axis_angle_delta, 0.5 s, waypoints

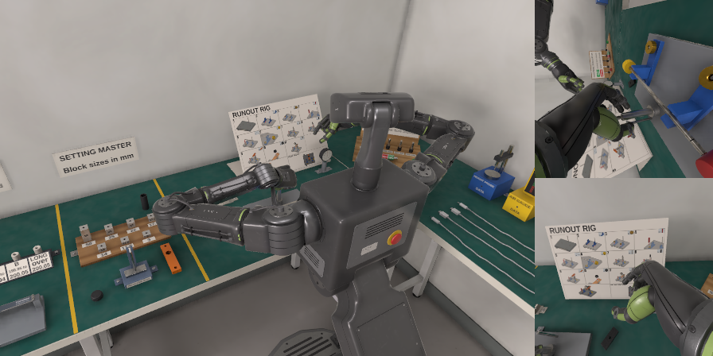R 501 -229 201, 17 62 -76, 96 -27 0, 33, tips 15 14 124, 15 80 126, 6 43 74, -10 40 66, -21 39 59. L 405 1 99, 70 -12 -71, 16 99 -1, 26, tips 15 -26 124, 24 -67 125, 7 -68 125, -10 -40 66, -22 -39 59. Base. Camera -510 584 882, 71 -41 -57, -49 -87 2

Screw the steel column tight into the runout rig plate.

right position: 0.0 0.1 0.0; rotation: -0.99 -0.13 0.12 0.1; gripper: 3.3; thumb: 0.0 0.0 0.0; index: 0.0 0.0 0.0; middle: 0.0 0.0 0.0; ring: 0.0 0.0 0.0; little: 0.0 0.0 0.0
left position: 0.0 0.1 0.0; rotation: 0.69 -0.68 -0.24 0.1; gripper: 1.9; thumb: 0.0 -0.4 0.0; index: 0.0 0.3 0.0; middle: 0.0 0.4 0.0; ring: 0.0 0.0 0.0; little: 0.0 0.0 0.0
